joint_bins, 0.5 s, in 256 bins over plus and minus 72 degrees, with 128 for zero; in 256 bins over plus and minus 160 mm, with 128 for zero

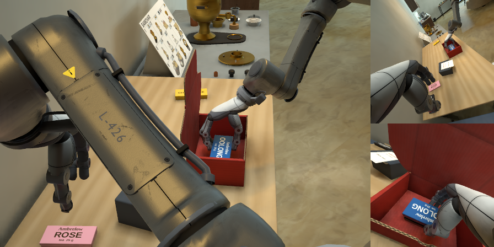R joints 43 81 -91 117 0 -32 113, 528 -342 826, 2 23 -97, 100 -7 0, 51, tips 13 16 134, 25 82 135, 7 83 135, -11 83 131. L joints 66 52 -35 86 101 -86 -35, 698 220 1125, 0 0 -100, -17 99 0, 51, tips 13 -17 134, 25 -84 135, 6 -85 135, -11 -85 131. Torso joints 762. Base. Camera 461 646 1493, 14 -85 -51, -99 -14 -4

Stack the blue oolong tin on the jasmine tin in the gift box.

128 127 127 127 126 128 129 88 128 125 130 128 130 129 128 129 129 128 128 128 128 128 128 128 128 128 128 126 128 128 128 128 128 128 128 128 128 128 128 128 128 128 128 128
